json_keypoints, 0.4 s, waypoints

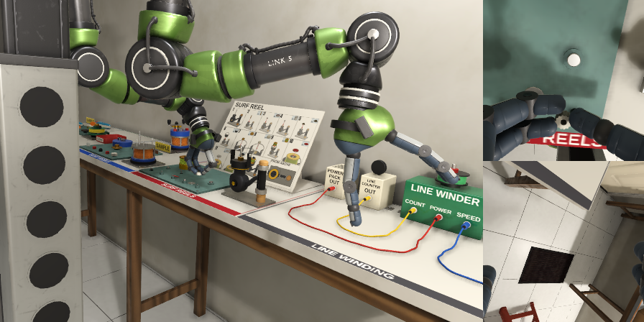R 235 -555 185, 19 -55 -82, 46 -68 56, 126, tips 0 -75 146, 12 74 147, -12 74 147. L 431 134 37, 0 0 -100, -1 -100 0, 6, tips 0 13 129, 12 -7 130, -12 -12 131. Base. Camera -327 -747 338, 72 67 -21, 69 -72 7
{"right": {"points": [212.7, -489.1, 283.0, 201.2, -504.7, 143.8, 268.9, -604.7, 226.2], "thumb": [0.0, -74.9, 145.6], "index": [11.5, 73.7, 146.7], "middle": [-11.5, 73.7, 146.7]}, "left": {"points": [430.2, 133.0, 156.9, 430.7, 120.6, 36.8, 430.8, 146.5, 37.0], "thumb": [0.0, 13.4, 128.7], "index": [11.5, -7.1, 130.1], "middle": [-11.5, -12.2, 131.0]}, "base": [0.0, 0.0, 0.000]}

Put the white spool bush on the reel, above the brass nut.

{"right": {"points": [212.7, -489.3, 282.8, 201.2, -505.0, 143.6, 268.8, -604.9, 226.0], "index": [11.5, 73.6, 146.8], "middle": [-11.5, 73.6, 146.8]}, "left": {"points": [431.2, 119.4, 221.2, 429.7, 115.0, 100.7, 436.2, 136.8, 102.0], "thumb": [0.0, 12.4, 128.3], "index": [11.5, -7.0, 130.0], "middle": [-11.5, -9.3, 129.9]}, "base": [0.0, 0.2, 0.000]}
